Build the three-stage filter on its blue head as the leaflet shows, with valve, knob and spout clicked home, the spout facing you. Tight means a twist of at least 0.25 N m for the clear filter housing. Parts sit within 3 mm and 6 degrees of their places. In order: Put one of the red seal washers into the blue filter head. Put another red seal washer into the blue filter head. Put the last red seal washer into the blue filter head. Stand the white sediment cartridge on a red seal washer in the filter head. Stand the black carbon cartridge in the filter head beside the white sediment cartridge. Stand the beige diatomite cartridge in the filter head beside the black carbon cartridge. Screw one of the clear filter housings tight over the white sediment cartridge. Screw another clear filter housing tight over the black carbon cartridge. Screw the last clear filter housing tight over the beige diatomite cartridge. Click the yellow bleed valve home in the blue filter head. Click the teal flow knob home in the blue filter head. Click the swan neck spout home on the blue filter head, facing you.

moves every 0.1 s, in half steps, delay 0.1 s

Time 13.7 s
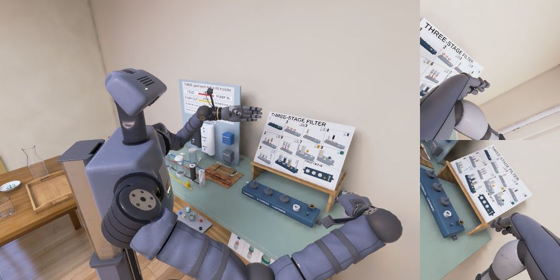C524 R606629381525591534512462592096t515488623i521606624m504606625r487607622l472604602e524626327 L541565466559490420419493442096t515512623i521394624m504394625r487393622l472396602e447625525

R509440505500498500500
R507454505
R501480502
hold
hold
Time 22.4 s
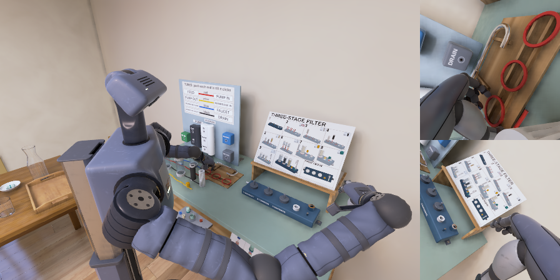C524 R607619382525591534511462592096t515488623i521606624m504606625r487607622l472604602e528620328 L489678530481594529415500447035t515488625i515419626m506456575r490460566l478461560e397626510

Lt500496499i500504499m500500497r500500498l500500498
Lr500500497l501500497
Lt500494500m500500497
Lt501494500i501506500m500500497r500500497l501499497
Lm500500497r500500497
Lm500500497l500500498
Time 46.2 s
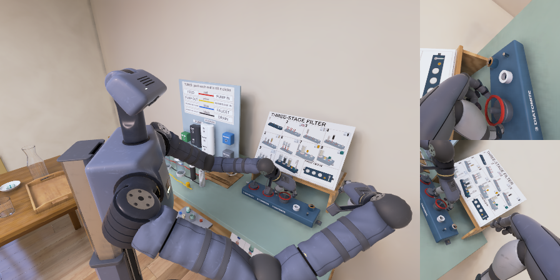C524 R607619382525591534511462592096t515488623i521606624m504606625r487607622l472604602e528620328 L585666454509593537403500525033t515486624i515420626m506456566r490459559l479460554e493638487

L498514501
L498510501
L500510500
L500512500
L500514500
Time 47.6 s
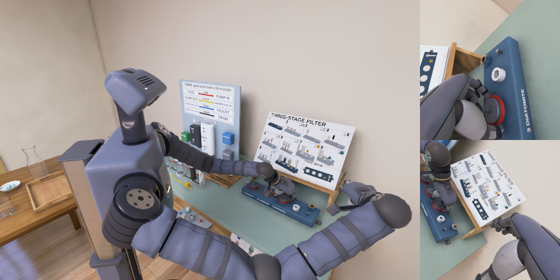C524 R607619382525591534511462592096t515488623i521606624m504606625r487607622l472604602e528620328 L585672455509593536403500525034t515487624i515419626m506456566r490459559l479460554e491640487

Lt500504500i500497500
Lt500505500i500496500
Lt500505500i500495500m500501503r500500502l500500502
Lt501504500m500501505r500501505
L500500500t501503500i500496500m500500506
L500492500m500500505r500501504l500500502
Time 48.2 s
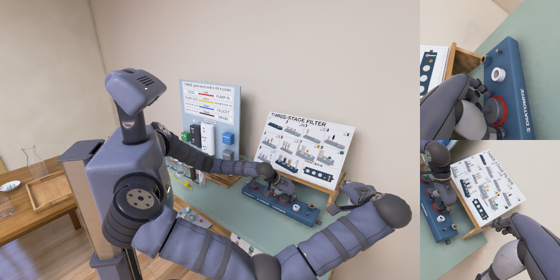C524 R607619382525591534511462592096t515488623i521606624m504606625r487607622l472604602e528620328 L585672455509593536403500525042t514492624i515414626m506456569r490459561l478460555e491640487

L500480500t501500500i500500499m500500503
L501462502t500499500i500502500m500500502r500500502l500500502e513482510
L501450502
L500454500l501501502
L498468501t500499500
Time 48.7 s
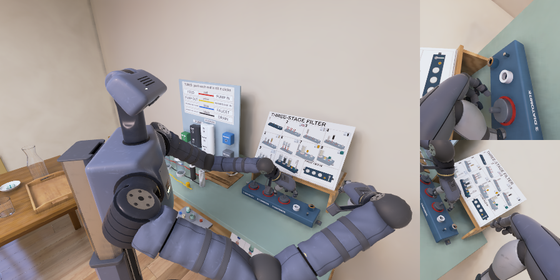C524 R607619382525591534511462592096t515488623i521606624m504606625r487607622l472604602e528620328 L585665455510593536403500525043t515493624i515414625m506456574r490460566l478460558e493637489

Ll500501501
L500496500
hold
hold
Lt500501500i500499500m500500501
Lt500505501i502494501m500499512
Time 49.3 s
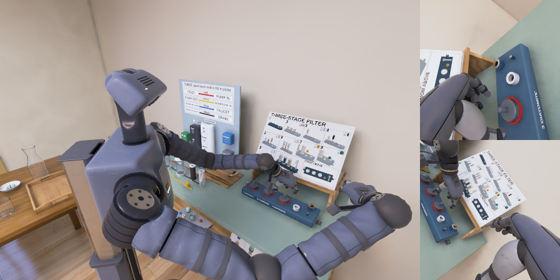C524 R607619382525591534511462592096t515488623i521606624m504606625r487607622l472604602e528620328 L585661455509593536403500525042t515492624i515414626m506456574r490460566l478461559e494636489

Lt500512500i505487500m499486534
Lt500516499i506484499m499456547
Lt500515498i507486498m500442538
Lm501452518
Lm501473502
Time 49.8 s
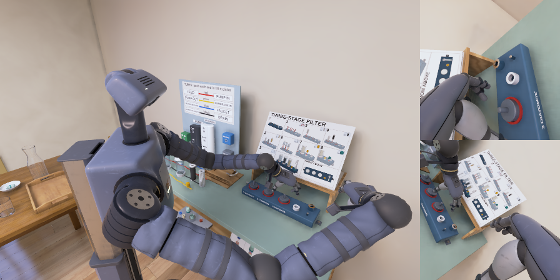C524 R607619382525591534511462592096t515488623i521606624m504606625r487607622l472604602e528620328 L585661455509593536403500525092t515510624i522395625m505410625r490460566l478461559e494636489

Lm501490499
hold
L500490500500502500500t500492501i500508501m500510500
L498474501t500489501i500512501m500513500
L495446507500504500500t500486501i500512501m500512500
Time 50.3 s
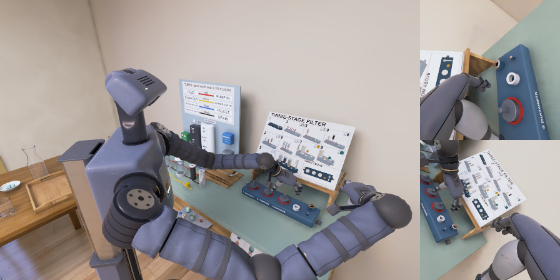C524 R607619382525591534511462592096t515488623i521606624m504606625r487607622l472604602e528620328 L585659455510593535403500526094t515508624i524399625m506399625r490460566l478461559e494636489

L487420513500508500500t500487500i500511500m500512500
L475406523500512500500t500487500i500512500m500512500
L461408535501512502500t500487500i500511500m500512500
L449420548501514502500t500494500i500509500m500505500
L438432557498516501500t500496500m500505500
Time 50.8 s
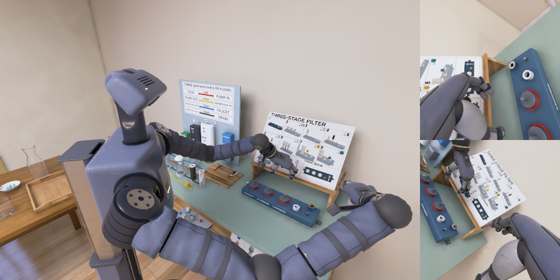C524 R607619382525591534511462592096t515488623i521606624m504606625r487607622l472604602e528620328 L579638461513593535406500534056t515488624i524417626m506418625r490460566l478461559e495629496

L428448563498516501500t499500500i500501500m500501500
L419462565500518500500t500495500i500501500m500504500r500500498l501500499
L413476565501520502500t500499500m500501500r499500500l501500501
L410484564500522503500t501495500i500504500m500503500r500500499l500500499
L408492561498524501500t500501500i500501500m501500500r500500501l500500501
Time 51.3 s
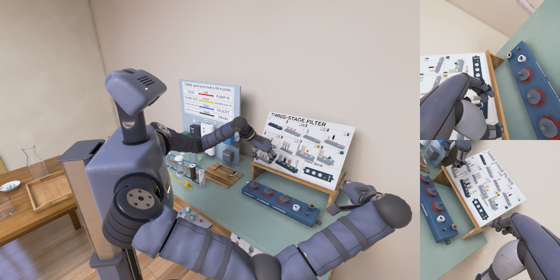C524 R607619382525591534511462592096t515488623i521606624m504606625r487607622l472604602e528620328 L559627477519593533413500549048t515485624i524421626m506421625r490460565l479461559e480625514

L405496558498526501500
L410500549500524503500t500501500m500499500
L423500539501520502500e386440548
L436502530500516500500
L440502524498516501500e415474514
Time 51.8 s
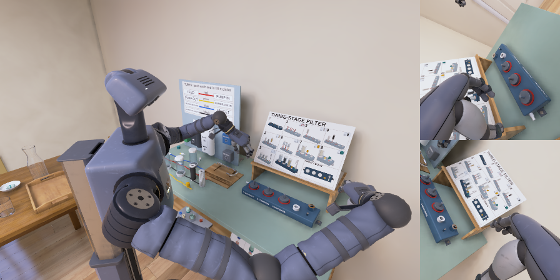C524 R607619382525591534511462592096t515488623i521606624m504606625r487607622l472604602e528620328 L537626490525593528425500566048t515485624i524422626m506421625r490460566l479461560e449615530

L434504524498518501500e430540485
L428508526500518503500e442576468
L419510528501520502500
L407514529501522502500
L397520526501524502500e421564443
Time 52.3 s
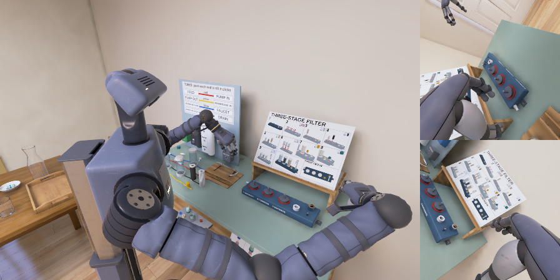C524 R607619382525591534511462592096t515488623i521606624m504606625r487607622l472604602e528620328 L518627496530593523438500579048t515485624i524422626m506421625r490460566l479461560e430623526

L394526523500524503500e422556438
L396536519500524503500e427554431
L402548517500524503500e427548425
L414562512500524503500e424532428
L430578507500522503500e419510435
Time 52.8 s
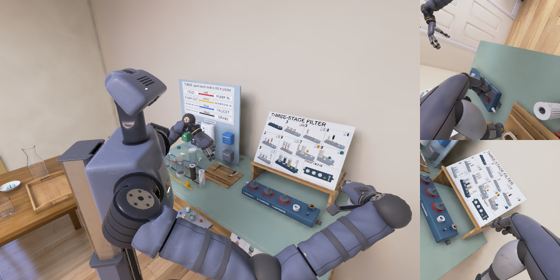C524 R607619382525591534511462592096t515488623i521606624m504606625r487607622l472604602e528620328 L491636501534593516457500590048t515485624i524422626m506421625r490460566l479461560e410638508

L450580505500518503500e428492451
L474564503501514502500e456492469
L490542501500508500500e480498483
L499520498498504501500e495502494
L500504500
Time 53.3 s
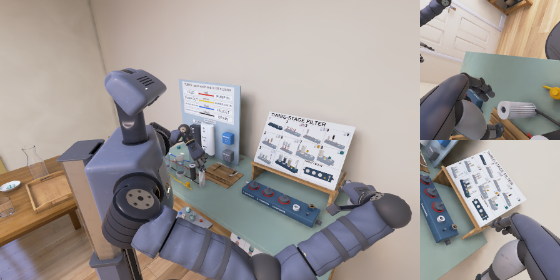C524 R607619382525591534511462592096t515488623i521606624m504606625r487607622l472604602e528620328 L482652502535593511469500595048t515485624i524422626m506421625r490460566l479461560e395639497

hold
hold
L500512500
L502526499
L502538499
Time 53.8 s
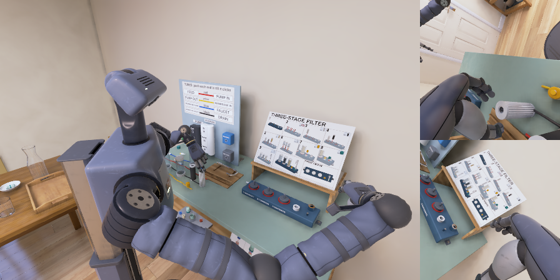C524 R607619382525591534511462592096t515488623i521606624m504606625r487607622l472604602e528620328 L483654502535593511469500595048t515485624i524422626m506421625r490460566l479461560e395639496

L500540500502500499500
L500534500
L499526498
L500514500
hold
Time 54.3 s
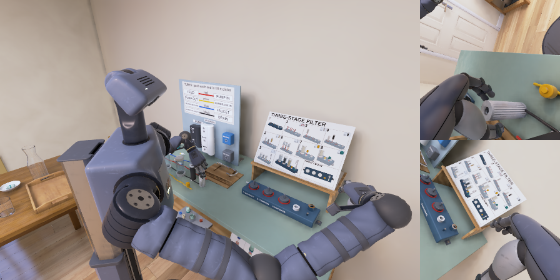C524 R607619382525591534511462592096t515488623i521606624m504606625r487607622l472604602e528620328 L483663502535593512469500595048t515485624i524422626m506421625r490460566l479461560e394641492

hold
Lt500496500i500505500m500504500
Lt500488500i500512500m500512500
Lt500488500i500513500m500512500
Lt500489500i500508500m500512500
Lt500501500i500502500m500505500
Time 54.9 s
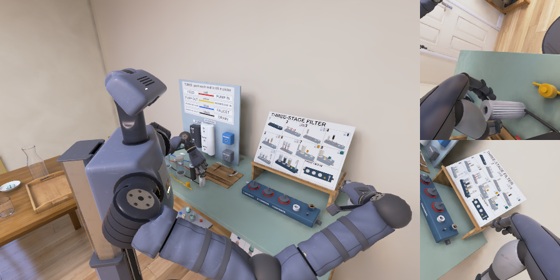C524 R607619382525591534511462592096t515488623i521606624m504606625r487607622l472604602e528620328 L483663502535593512469500595030t515476625i524431626m506431625r490460566l479461560e394641492

Lt500495499i500504499m500501499
Lt501484495i499509497m500505497r500500497l500500498
Lt502479494i499510497m500506497l501500497
Lm500507497
Li498511497m500509497r500500497l501499497
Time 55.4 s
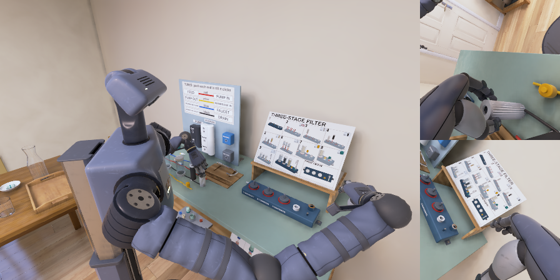C524 R607619382525591534511462592096t515488623i521606624m504606625r487607622l472604602e528620328 L483663502535593512469500595026t515474624i524433625m506433625r490460564l479461558e394641492

Lt503481495i498512497
Lr500500497l500500498
Lt503480494m499509497r500500497l500500498
L500498500t503479494l500500498
L500486500t503478494r500499497l500499498
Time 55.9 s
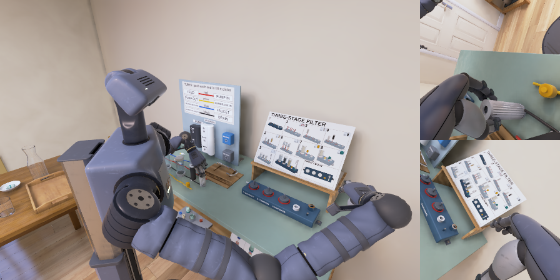C524 R607619382525591534511462592096t515488623i521606624m504606625r487607622l472604602e528620328 L483663502535593512469500595025t515474624i524434626m506434625r491460560l479460554e394641492

L507470499500498500500t503478493i498513496l500499498
L526450497500496500500t503477493m500510496
L547436494498496501500r499499498
L573440491498496501500t503477493i497514496l500499499
L592452488498494501500
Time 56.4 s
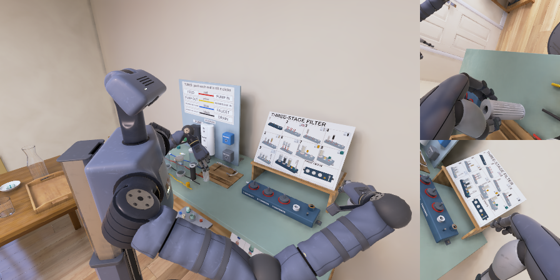C524 R607619382525591534511462592096t515488623i521606624m504606625r487607622l472604602e528620328 L490651501534593512467500594025t515474624i525434626m506434625r490459557l479459552e399640499

L602462485498492501500t504475492i497515496m500511496r500498499
L604470481500490500500
L603474477499488498500i498515495
L605476472497488500500
L605478470497490500500e597458544
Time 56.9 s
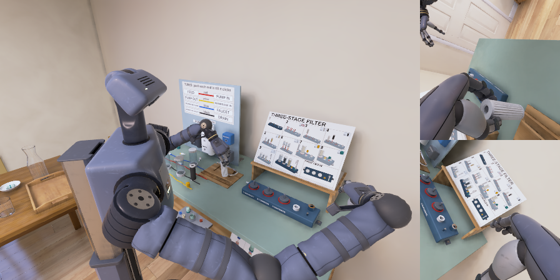C524 R607619382525591534511462592096t515488623i521606624m504606625r487607622l472604602e528620328 L516643496532594514459500591025t516474624i524434626m506435625r490457556l478458551e422631519

L605480470499490498500e601466530
L604480465499488498500e608484511
L601484465497488500500e610506491
L594494463496490498500
L583506465499492498500
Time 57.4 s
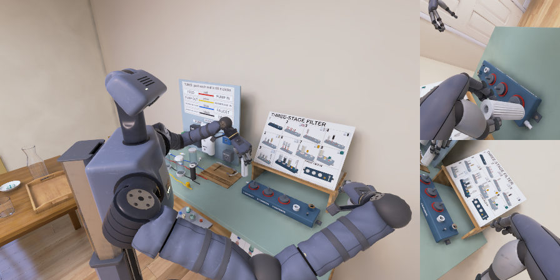C524 R607619382525591534511462592096t515488623i521606624m504606625r487607622l472604602e528620328 L543638488529594516450501587025t516474624i524434626m507435625r490457556l478458551e449624525

L556514474499496498500
L528520484499498498500
L508516494
L500506497
hold
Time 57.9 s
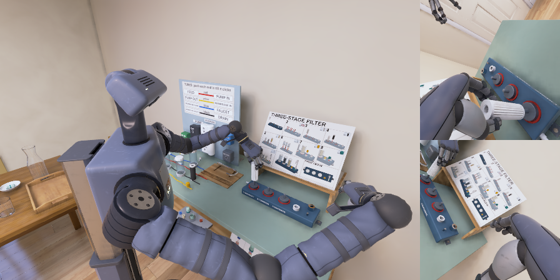C524 R607619382525591534511462592096t515488623i521606624m504606625r487607622l472604602e528620328 L553641484529594516447502585025t516474624i524434626m507435625r490457556l478458551e462628520

Lt502474491m499510496
hold
hold
L502504499500500503500
L502510499499500508500
